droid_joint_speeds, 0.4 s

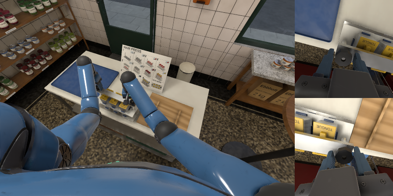R joints -44 40 63 0 -103 34, 496 187 1050, 0 0 -100, 18 -98 0, 47. L joints 27 32 76 0 -108 -34, 564 459 1050, 1 1 -100, -12 -99 -1, 47. Torso joints 831. Base. Camera 100 13 1744, 54 10 -84, 19 -98 0

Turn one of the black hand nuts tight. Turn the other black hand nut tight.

[0.00, -0.01, 0.01, 0.00, 0.00, -1.96, 0.50, 0.00, 0.01, -0.02, 0.01, -0.01, 1.96, 0.50, 0.000, 0.000, 0.000, 0.000]
